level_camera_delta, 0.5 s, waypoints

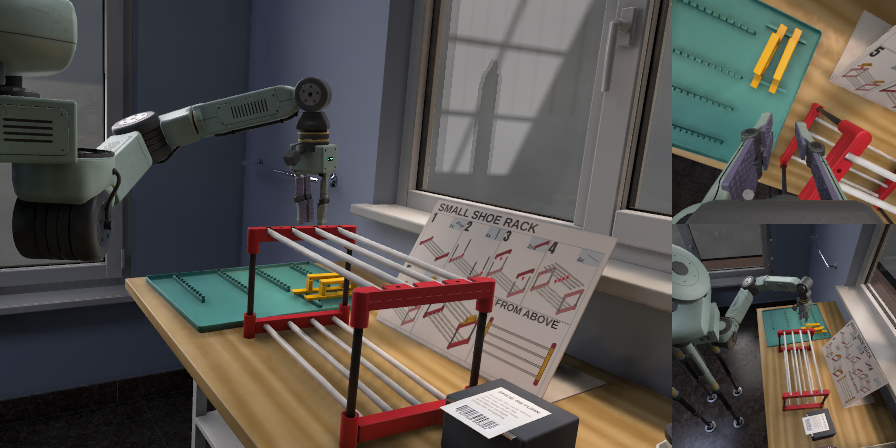R -34 187 1138, 6 100 5, 83 -2 -56, 29. Base. Camera 1200, 1 18 98, 100 -7 0

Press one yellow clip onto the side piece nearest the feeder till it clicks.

R536627619505561499500 B500500500
